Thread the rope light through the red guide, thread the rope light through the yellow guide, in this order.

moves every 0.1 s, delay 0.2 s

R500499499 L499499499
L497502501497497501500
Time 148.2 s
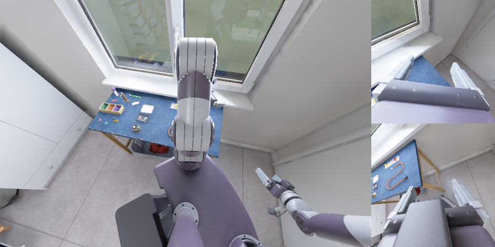C560 R601667272498567574591533474094e598560226 L547637372569558543549507413094e505543313

L493508505493491504497
L488515510488485507500
L483520514485479509500
L481523515483475510500
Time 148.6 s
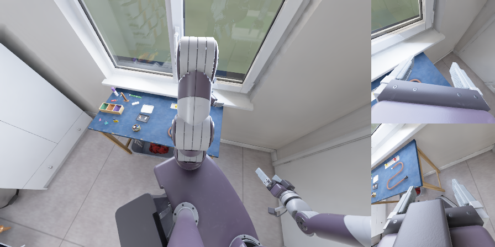C560 R601667272498567574591533474094e598560226 L545640374561566544558501419091e506542314

L480524515484472510497
L480523515486471509500
L480523514487470509500
L480522514489469509500
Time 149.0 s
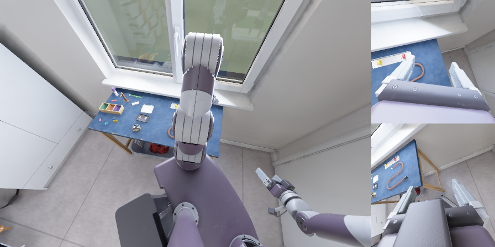C560 R601667272498567574591533474094e598560226 L537651381534582545585494447088e510544320

L480522513490468508496
L480521512492468507500
L480521512494467506500
L481521511497467505500
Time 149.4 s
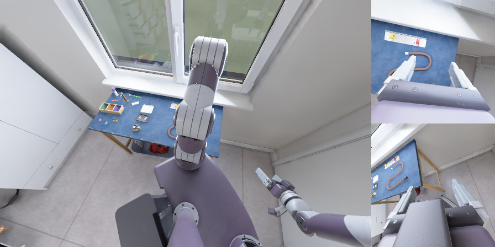C560 R601667272498567574591533474094e598560226 L529661387505591540600498490084e515551326

L481521511499467505497
L481520511500467504500
L481520510501467503500
L482521509503467503500
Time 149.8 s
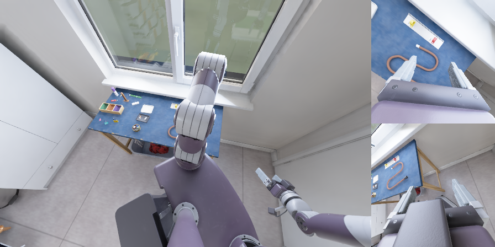C560 R601667272498567574591533474094e598560226 L521670392482593533593505537081e518563331

L482520509505467503497
L482520509506467502500
L482519508507467502500
L482520507508467501500
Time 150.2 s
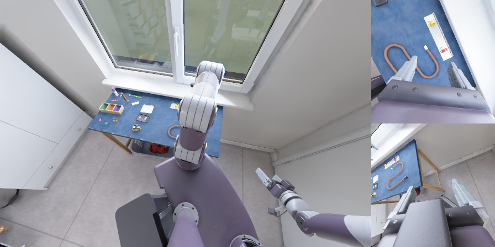C560 R601667272498567574591533474094e598560226 L513681397464590523560504580078e521575338

L483519507509468501497
L486517506508472501500
L489513504507477501500
L492508502505485501500
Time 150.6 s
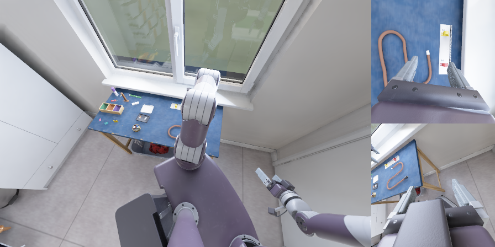C560 R601667272498567574591532474094e598560226 L507689400454588514521495598075e521586345

L496502500503494500500
hold
hold
hold
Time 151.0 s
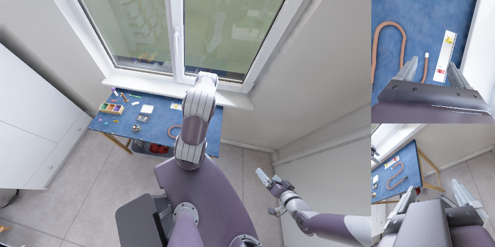C560 R601667272498567574591533474094e598560226 L505690400453587513511492599075e521589346

hold
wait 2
L499498498
hold
hold
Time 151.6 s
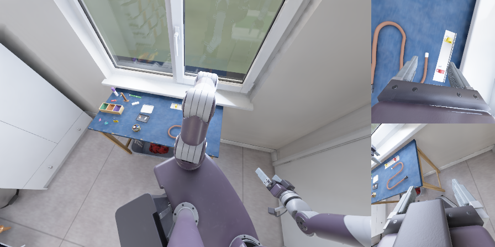C560 R601667272498567574591533474094e598560226 L505690400453587513512491599075e521589346

L500499499500500500460
L501503498500500500460
L501508496500499500471
L501514495500498500500
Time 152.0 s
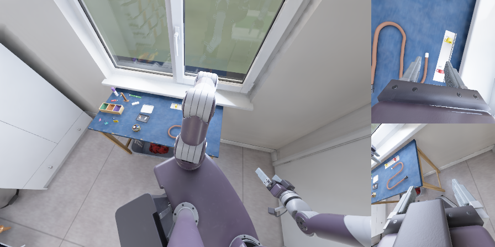C560 R601667272498567574591533474094e598560226 L506691400453587513512492599035e521590346

L501520495500498500500
L500525495501498500500
L500529496501498500500
L500532496500497500500
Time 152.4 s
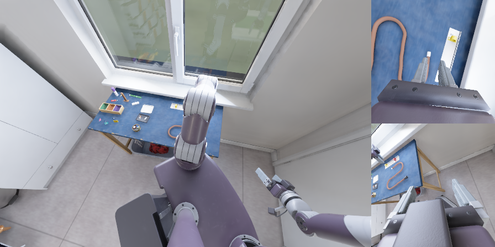C560 R601667272498567574591532474094e598560226 L506701398452587512508491599029e522596348

L500532497
L500530498501498500500
L500526499
L500522499
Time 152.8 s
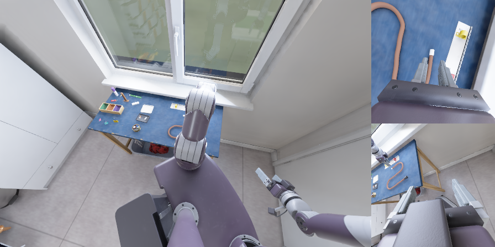C560 R601667272498567574591532474094e598560226 L506713398452587510505492600029e523608350

L500516499
L500511499
L500506499
L500502499
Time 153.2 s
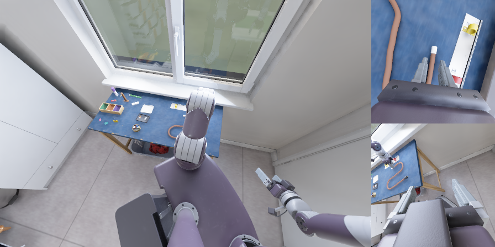C560 R601667272498567574591532474094e598560226 L506721398452587510505491600029e523616351

hold
hold
L500499499500499500471
hold
L499499499500500500500
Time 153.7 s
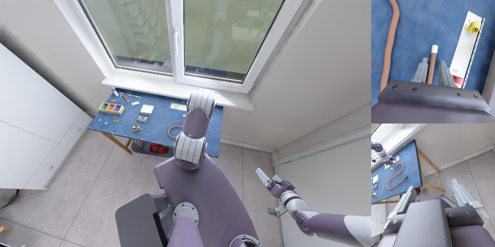C560 R601667272498567574591533474094e598560226 L506722398452587510505491599029e523617351

hold
hold
hold
L506495499500501500500
L513492499500503500500
